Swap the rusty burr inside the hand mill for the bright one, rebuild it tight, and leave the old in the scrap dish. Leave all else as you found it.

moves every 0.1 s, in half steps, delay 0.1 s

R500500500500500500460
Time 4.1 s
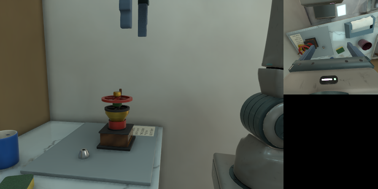C509 R496485355500600500477500403110e583436360

R496498511500518500460
R492496531500548500460
R486496549500572500462
R482498557500586500500
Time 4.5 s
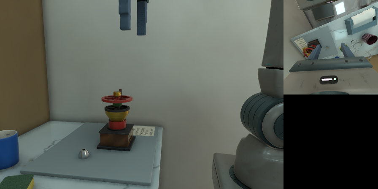C509 R494484361500600500450500414042e581436360

R482500560500592500500
R484500561500594500500
R482502560500594500500
R482502560501594502500
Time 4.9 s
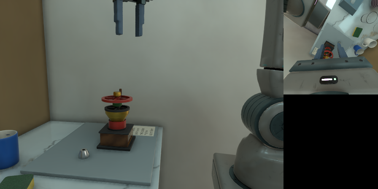C509 R490484373500600500407500464042e576436361

R482506560501594502500
R482506560500592500500
R482508560500592500500
R482512560500594500500
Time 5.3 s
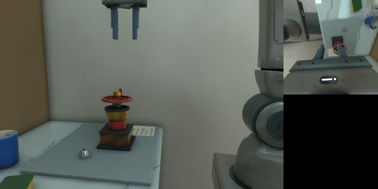C509 R487485384501600500402501522042e572436362

R484514558501594502500
R484518558500594500500
R482520560500594500500
R481524561500594500500
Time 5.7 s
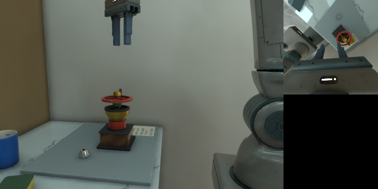C509 R483489398500600500445501583042e564437366

R482532560501592502500
R482538560501592502500
R485552560500594500500
R482566560500594500500
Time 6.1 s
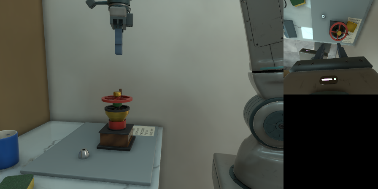C509 R479495409500600500500500600042e559438369

R485570547500574500500e460510505
R490562529500546500500e460510484
R494552515503528500500e461510470
R495548512503522500500e459512467
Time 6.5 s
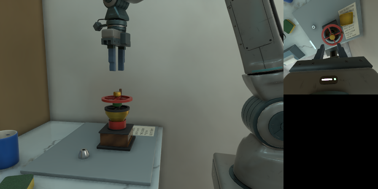C509 R477510417500600500547500588042e548441368

R498548513500520500500e460512471
R498548510500514500500e470510483
R500542506e484506493
R503526503e490504495
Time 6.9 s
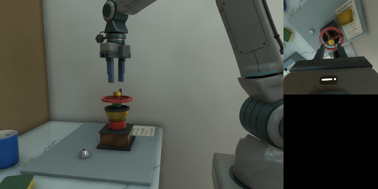C509 R476520419500600500556500583042e542443364

R501512502e495502494
hold
hold
hold
R500514500
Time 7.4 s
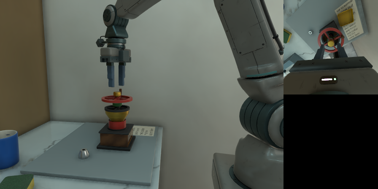C509 R476522419500600500556500583042e541443363

R502528499
R502536499
R502532499
R500524500
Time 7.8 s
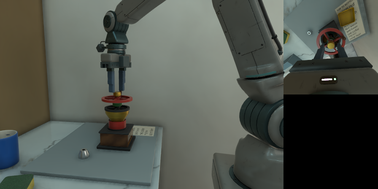C509 R477528419500600500556500583042e539444363

R500516500
hold
hold
hold
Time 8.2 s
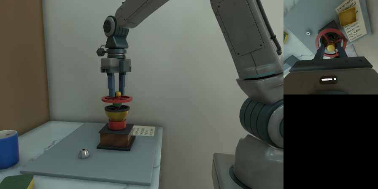C509 R477530419500600500556500583042e538444363

R500500500500500500460
R500500500500500500460
R500500500500500500460
R499500498500500500490
R500500500500500500490
R500500500500500500490
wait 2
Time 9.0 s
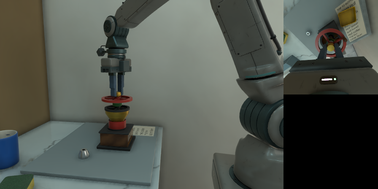C509 R477530419500600500556500583026e538444363

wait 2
R499500498500476500500
R499500498500448500500
R500500500500420500500
R500500500500404500500
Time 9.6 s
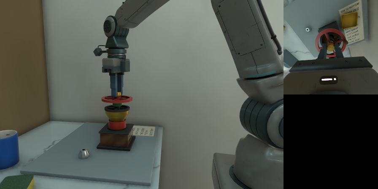C509 R477530419500600500527500596026e540444365

R500500500500410500500
R500500500500430500500
R500500500500460500500
hold
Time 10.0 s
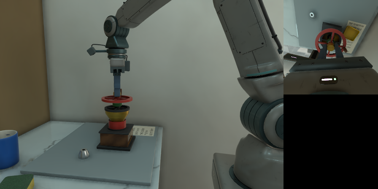C509 R477530419500600500477500597026e541443367

hold
hold
R499500498500472500500
R499500498500440500500
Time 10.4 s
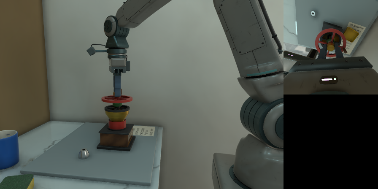C509 R477530419500600500469500595026e542443367

R500500500500412500500
R500500500500394500500
R500500500500384500500
R500500500500382500500
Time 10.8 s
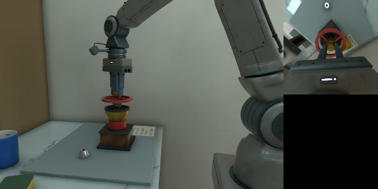C509 R477530419500600500414500552026e543443370

R500500500502382499500
R500500500502382499500
R500500500500382500500
R500500500500382500500
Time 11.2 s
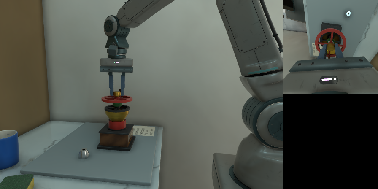C509 R477530419500600500405500470026e545442372

R500500500502382499500
R500500500502384499500
R500500500502384499500
R500500500502382499500
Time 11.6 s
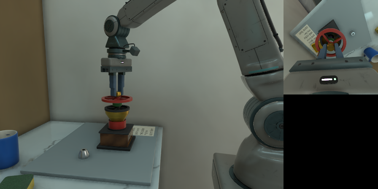C509 R477530419499600500459500409026e547442374

R500500500502382499500
R500500500502382499500
R500500500502382499500
R500500500502382499500
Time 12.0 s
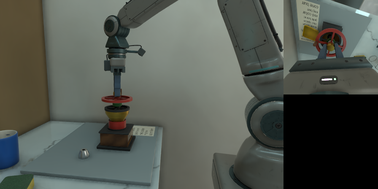C509 R477530419500600499541499409026e548442376

R500500500502382499500
R500500500501382502500
R500500500501382502500
R500500500500382500500
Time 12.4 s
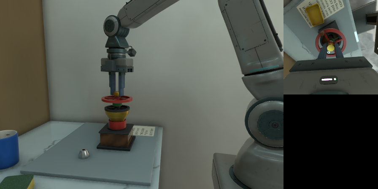C509 R477530419500600500596500470026e549442378

R500500500500382500500
R500500500501382502500
R500500500501382502500
R500500500500388500500
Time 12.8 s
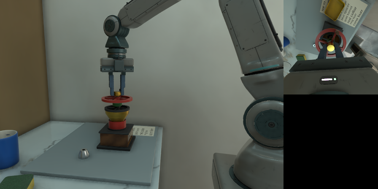C509 R477530419500600500585500552026e550442380

R500500500500418500500
R500500500500452500500
R500502500500470500500e510502521
R500502500500474500500e522506544
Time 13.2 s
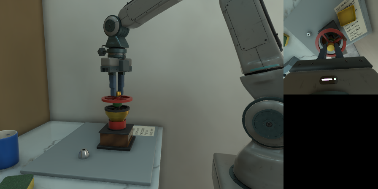C509 R477530419500600500555500583026e551442383

R500502500500474500500e528510558
R500500500500482500500e522508544
hold
hold
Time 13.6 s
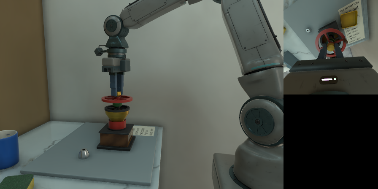C509 R477530419500600500544500590026e555443391

hold
R500500500500500500514
hold
hold
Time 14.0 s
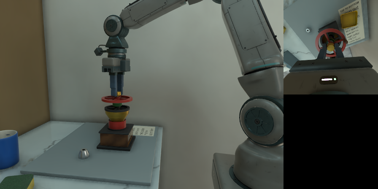C509 R477530419500600500544500590040e555443391

hold
R500500500500510500500
R500500500500540500500
R500500500500574500500
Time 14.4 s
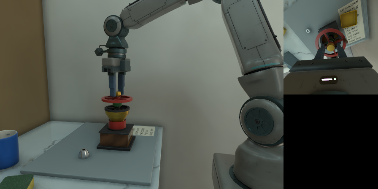C509 R477530419500600500554500584040e555443390

R500500500500602500500
R500500500500618500500
R500498500500624500500
R500498500500624500500
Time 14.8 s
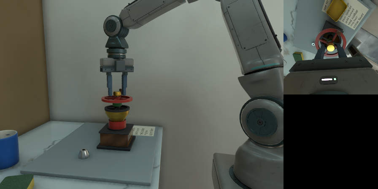C509 R477530419500600500598500520040e554443387

R500500500500624500500
R500502500500624500500
R500500500500624500500
R500500500500624500500
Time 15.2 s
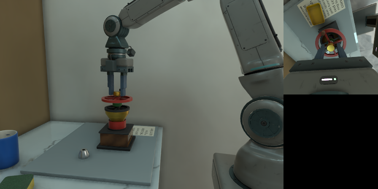C509 R477530419500600500577500436040e552442384

R500498500500624500500
R500500500500624500500
R500500500500624500500
R500500500500624500500
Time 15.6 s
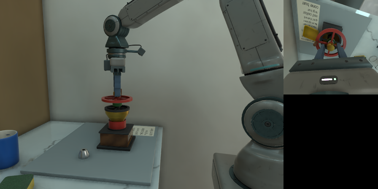C509 R477530419500600500499500400040e551442382

R500500500500624500500
R500500500500624500500
R500500500500624500500
R500500500500624500500
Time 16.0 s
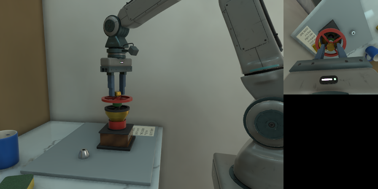C509 R477530419500600500422500438040e549442379

R500500500500626500500e499500496
R500500500500626500500
R500500500500624500500
R500500500501624502500
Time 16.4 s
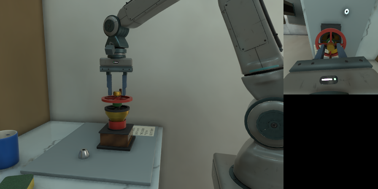C509 R477530419501600500403501523040e548442378

R500500500501624502500
R500500500498624501500
R500500500498624501500
R500500500500624500500
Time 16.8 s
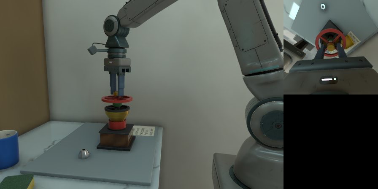C509 R476530419500600500457500590040e547442376

R500500500500624500500
R500500500500612500500
R500500500500578500500
R500500500500546500500
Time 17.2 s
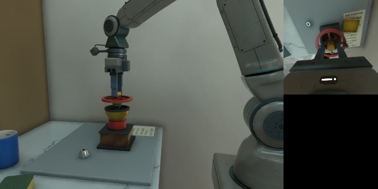C509 R477530419500600500530500595040e546442374

R501500502500530500500
R500500500500526500500e491500486
R502500499500524500500e477504464
R499500498500524500500e466508450
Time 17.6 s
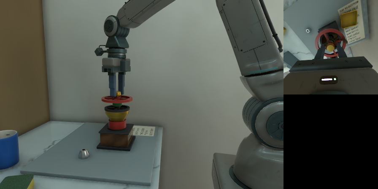C509 R477530419500600500549500587040e544443370

R499498498500518500500e475508461
hold
hold
hold
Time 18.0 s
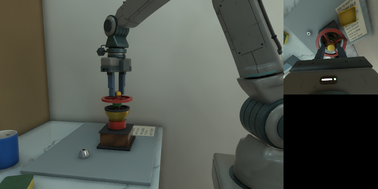C509 R477530419500600499556501583040e540444366

R499500498502500499460
R500500500
hold
hold
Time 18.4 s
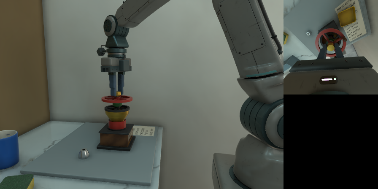C509 R477530419500600500556500583026e540444365

R500500500500496500500
R500500500500472500500
R500500500500438500500
R500500500500408500500
R500500500500388500500
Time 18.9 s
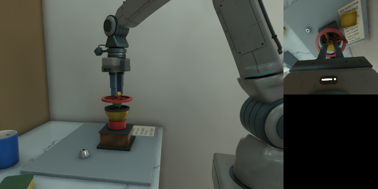C509 R477530419500600500530500595026e541443367

R500500500500378500500
R500500500500376500500
R500500500500376500500
R500500500500376500500
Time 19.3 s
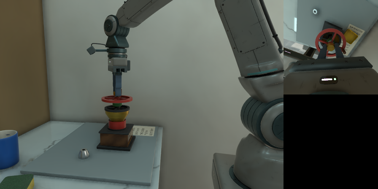C509 R477530419500600500447500585026e544443370

R499500498502376499500
R499500498502376499500
R499500498500376500500
R499500498500374500500
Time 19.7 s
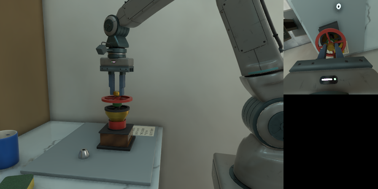C509 R477529419500600500401500512026e545442372

R499500498500374500500
R500500500502376499500
R500500500502376499500
R500500500500376497500
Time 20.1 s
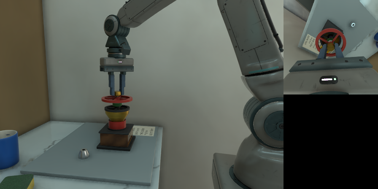C509 R477529419499600500429500430026e547442374

R499500498500376497500
R499500498502376499500
R499500498500374500500
R499500498500374500500
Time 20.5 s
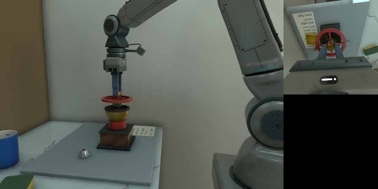C509 R477529419500600500510500400026e548442377

R499500498500376500500
R499500498500376500500
R499500498500376500500
R499500498500376500500
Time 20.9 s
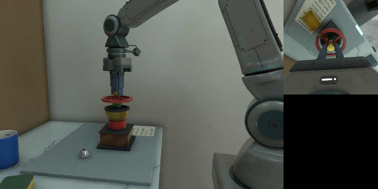C509 R477529419500600500584500445026e549442379

R499500498500374500500
R499500498500374500500
R499500498500376500500
R499500498501378502500
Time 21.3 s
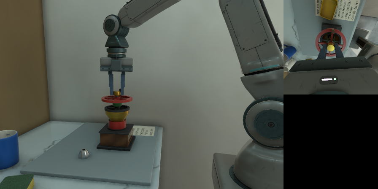C509 R477529419500600500595500531026e550442381

R499500498501408502500
R499500498500444500500
R500500497500468500500
R500502497500474500500
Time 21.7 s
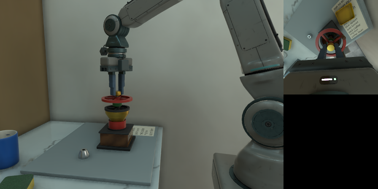C509 R477529419500600500562500578026e551442382

R500502497500474500500e512504527
R500502497499474498500e523508552
R500502500499478498500e525508555
R500500500500488500500
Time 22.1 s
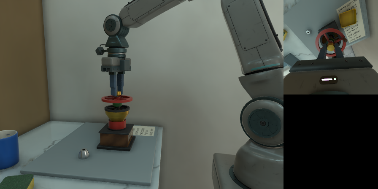C509 R477529419500600500547500588026e555443389

hold
hold
R499500498500502500514
hold
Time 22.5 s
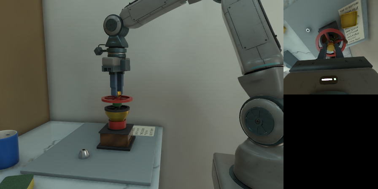C509 R477529419500600500544500590032e555443390

R500500500500500500500
hold
R503500500500512500500
R500500500500544500500
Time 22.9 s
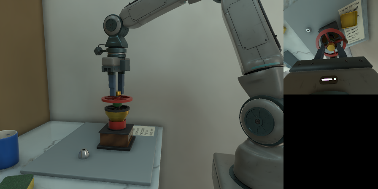C509 R477529419500600500546500589040e555443390

R500500500500578500500
R500500500500604500500
R500500500500618500500
R500500500500624500500
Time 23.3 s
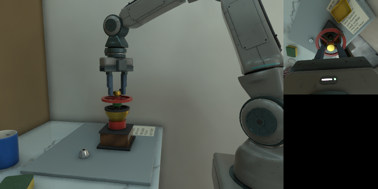C509 R477529419500600500592500539040e554443387

R500500500500624500500
R500500500501624502500
R500500500501624502500
R500500500500624500500
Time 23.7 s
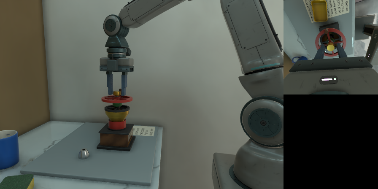C509 R477529419500600500588500453040e552442384

R500500500498624501500
R498500501500624500500
R500500500500624500500
R500500500500624500500
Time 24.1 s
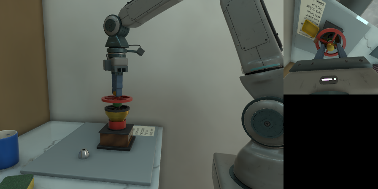C509 R476529419500600500519500402040e551442382

R500500500500624500500
R500500500498624501500e497500497
R500502500498626501500
R501500502500626500500
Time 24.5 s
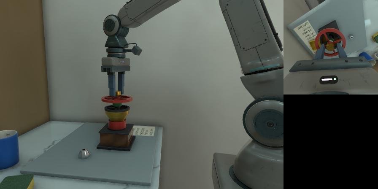C509 R477530419500600500435500424040e550442380

R500500500500624500500
R500500500500624500500
R500500500500624500500
R500500500500624500500
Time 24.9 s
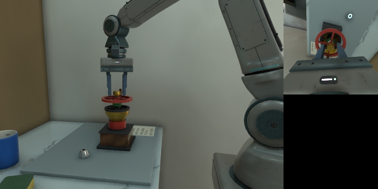C509 R477529419500600500400500503040e549442378

R500500500500624500500
R500500500501624502500
R500500500501624502500
R500500500498624501500
